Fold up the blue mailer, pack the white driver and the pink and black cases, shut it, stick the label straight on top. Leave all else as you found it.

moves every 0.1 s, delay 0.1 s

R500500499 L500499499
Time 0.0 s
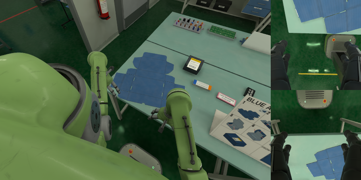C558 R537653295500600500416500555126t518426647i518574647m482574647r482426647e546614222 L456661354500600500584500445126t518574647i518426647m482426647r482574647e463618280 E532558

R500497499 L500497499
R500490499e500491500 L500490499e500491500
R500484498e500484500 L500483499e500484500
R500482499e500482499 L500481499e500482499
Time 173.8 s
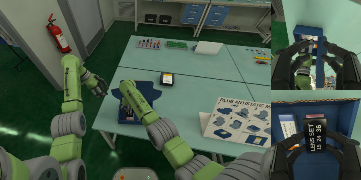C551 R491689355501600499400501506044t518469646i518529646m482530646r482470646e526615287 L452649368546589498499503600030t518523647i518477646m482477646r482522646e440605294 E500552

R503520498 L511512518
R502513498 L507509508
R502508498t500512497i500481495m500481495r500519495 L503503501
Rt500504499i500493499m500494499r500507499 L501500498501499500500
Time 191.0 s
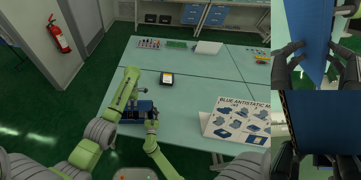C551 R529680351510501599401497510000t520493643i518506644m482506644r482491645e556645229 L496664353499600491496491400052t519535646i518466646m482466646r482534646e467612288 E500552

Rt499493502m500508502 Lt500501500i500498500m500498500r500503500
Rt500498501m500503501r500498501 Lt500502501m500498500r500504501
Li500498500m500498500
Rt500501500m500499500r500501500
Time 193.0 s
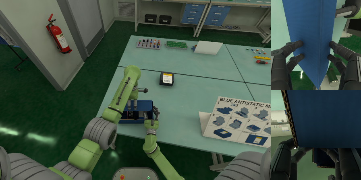C551 R528679350510500599401497510017t518483647i518516647m482517647r482483647e557645229 L496664353499600491496491400058t519537646i518463646m482463647r482538646e467612288 E500552

R495499450 L500505503500499500500m500508499r500491499
R497498447 L500506502500498500500i500505500m500505500
R506495453 L501508498503499500500i500502500m500502500r500494499
R514491464 L500511494507500500500t500498500i500499501m500500501r500496500
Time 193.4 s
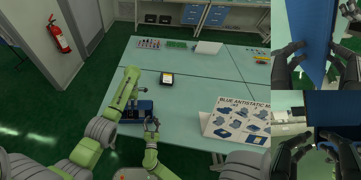C551 R528679327510501599401497510017t518483647i518516647m482516647r482483647e573640224 L496666355500600493498493400050t518534646i518469645m482469646r482534646e467613289 E500552

R511493480 L500515489513500500500t500499500i500497501m500498501r500499500
R504497493 L500517486517500500500t500500501i500497501m500497501
R500499498 L500519485518500499500i500497500r500500501
R499499499 L499519486519500499500t500501500i500498500m500498500
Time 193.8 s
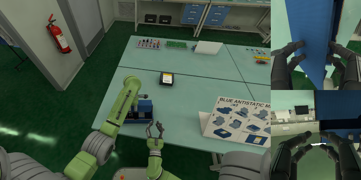C551 R530677322510501599401497510017t518483647i518516647m482516647r482483647e579638223 L496671351500599512498512401054t518535647i518466646m482466646r482535646e464621278 E500552

L499521488519500500500r500501500
L499521490519500500500
L499518493516500500500
L499513496512500500500t500496500i500503500m500503500r500495500
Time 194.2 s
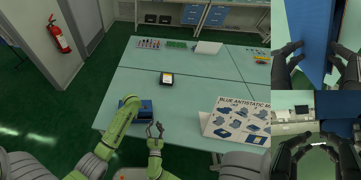C551 R530677322510500599401497510017t518483647i518516647m482516647r482483647e579638223 L496678347501593537499538407058t518538646i518464646m482464646r482538646e458631260 E500552

L499507498507500500500t500493499i500507499m500508499r500490499
hold
Li500508499r500493499
L499501500t500497500i500506500r500496500
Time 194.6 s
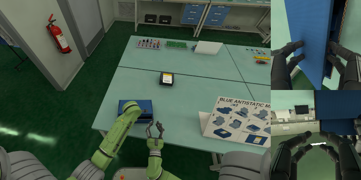C551 R530677322510500599401497510017t518483647i518516647m482516647r482483647e579638223 L496680347501589545499545411053t518534646i518465646m482465646r482534646e455634254 E500552

Lt500499500i500503500m500504500r500498500
Lm500503500r500499500
L499501498497500500500t500499500i500501500m500502500r500499500
L498500495491500500500t500499500i500501500m500501500r500499500
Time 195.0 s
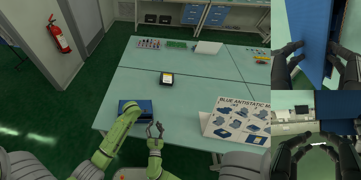C551 R530677322510500599401497510017t518483647i518516647m482516647r482483647e579638223 L496680347501590544499544410055t518535646i518464646m482464646r482535647e455634254 E500552

L498498492487500500500t500501500i500500499m500500499r500501500
L498498492486500500500t500501500i500501500m500501500
L499499492487500500500t500502500i500501500m500501500r500501500
L499499492488500500500t500502500i500501500m500501500r500501500
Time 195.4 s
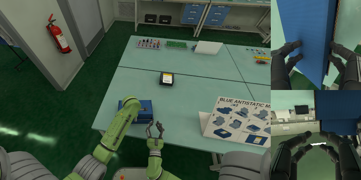C551 R530677322510500599401497510017t518483647i518516647m482516647r482483647e579638223 L496680343501595530499530405063t518538647i518459646m482459646r482538647e457632258 E500552

L500500491488500501500t500505500i500499500m500499500r500505500
L500502491484500501500t500507500i500495500m500495500r500507500
L500503493482500500500
L499503496481500500500i500498501m500497501
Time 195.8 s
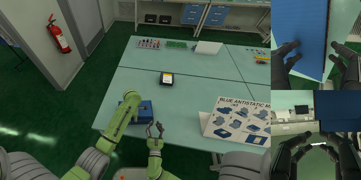C551 R531677322510500599401497510017t518483647i518516647m482516647r482483647e579638223 L496680340500599511498511401074t518543647i518453646m482454646r482543647e460628264 E500552

L499504498483500500500r500502500
L499504500485500500500t500501500i500502501
L499504500488500500500i500503500m500502500
L499504500490500500500i500504500m500503500
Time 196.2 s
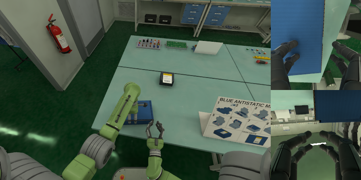C551 R530677322510500599401497510017t518483647i518516647m482516647r482483647e579638223 L496681339500599488498488401079t518545647i518450647m482451647r482545647e463622275 E500552

L499504499493500500500i500505500
L499502499496500500500m500503500
Li500503500m500503500
Li500501500
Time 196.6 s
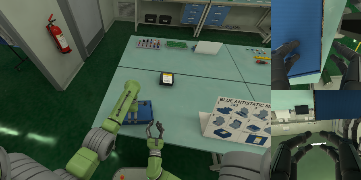C551 R530677322510500599401497510017t518483647i518516647m482516647r482483647e579638223 L496682339499598480498480402074t518545647i518455647m482452646r482545647e465619281 E500552

Lm500504501
R502499503501501503500t500496500i500505500m500505500r500496500 L498500498501502498500t500497500i500502500m500506501r500498500
R507499512501503509500t500494500i500507500m500506500r500494500 L494496497503508495500i500506500m500507501r500494500
R514498522502506516500m500506500e490501493 L490490498506515491500t500490499i500516498m500516499r500485498e488512484
R521496532503509524500 L486484499509522487500t500499500i500499500m500501500r500499500
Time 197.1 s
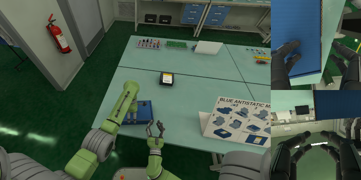C551 R533677326513500599402488513026t518479647i518521647m482521647r482479647e574638219 L494681338502598483490483402068t518543647i518459647m482458647r482542647e462622277 E500552

R526495540503511529500 L485483502511527485500t500502500i500495500r500504500
R528495542503512531500 L488485507512529484500
R528496543503512532500 L492487513512529484500i500497500
R529496544503512532500 L497490518512529484500
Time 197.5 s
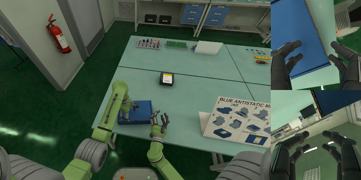C551 R543675340526503597415454524030t518477647i518523647m482523647r482477647e563641220 L490675341518598493456502410068t518542646i518458646m482458647r482542647e458625272 E500552

R530495544503513531500 L500491522512529484500
R529495543503513531500 L502492523512529484500
R528496542503512532500 L502492523512529484500
R528494543503512532500 L502493523512529484500
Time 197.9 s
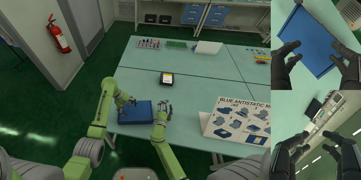C551 R556674358540512591449420533030t518477647i518523647m482523647r482477647e552644230 L491671349539592497427529439069t518543646i518457646m482458647r482543647e454627276 E500552

R529495543503512531500 L503493524513528484500
R530497544503512531500 L503493525513528484500
R529504542502510528500 L503493524512528484500
R524516537501507520500 L503493522511526486500
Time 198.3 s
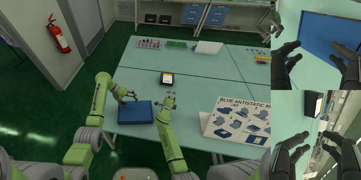C551 R569673376546526585495405532030t518477647i518523647m482523647r482477647e548645247 L493668360558581492419555480069t518543646i518457646m482458647r482543647e452625288 E500552

R518525530501504512500 L503494519510522488500
R512528521 L502495515509518490500
R507522513499500502500 L501496510506513493500
R502511504 L500497504503506496500
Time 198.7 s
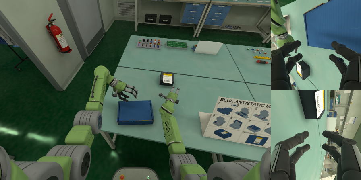C551 R578684390546534582516406529030t518477647i518523647m482523647r482477647e549643264 L494666368568570479432571517069t518543646i518457646m482458647r482543647e450616304 E500552

hold
R499499498
hold
hold
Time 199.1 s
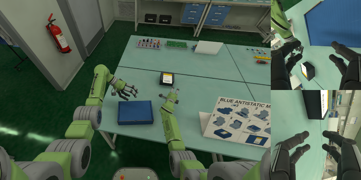C551 R578686391546535582517406530030t518477647i518523647m482523647r482477647e549643264 L494665369569569478434572520069t518543646i518457646m482458647r482543647e450615305 E500552

hold
R500500501 L501499500
hold
hold
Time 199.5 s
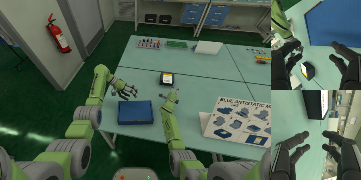C551 R578686391546535582517406530030t518477647i518523647m482523647r482477647e549643265 L495665369569569478434572520069t518543646i518457646m482458647r482543647e450615305 E500552

hold
B500498502
B499490510
R501499499 B497477524
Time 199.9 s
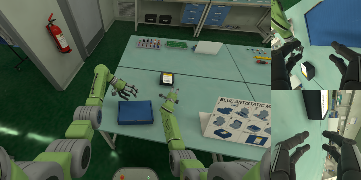C551 R579686391546535582517406530030t518477647i518523647m482523647r482477647e549643265 L495665369569569479434572520069t518543646i518457646m482458647r482543647e451615305 E500552

B496464538
B496454547
B496447553
B495444557
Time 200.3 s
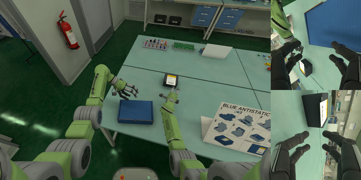C551 R580685391546535582516406530030t518477647i518523647m482523647r482477647e551643265 L496665369569569478434573520069t518543646i518457646m482458647r482543647e453615305 E500552

B496446556
B496452550
B497461541
B497473528
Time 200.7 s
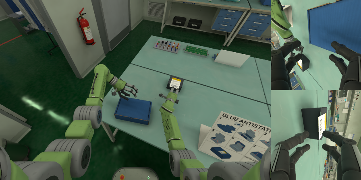C551 R578686392545535582517406530030t518477647i518523647m482523647r482477647e547643266 L494665370569569479433572520069t518543646i518457646m482458647r482543647e449615306 E500552

B499486514
hold
hold
hold
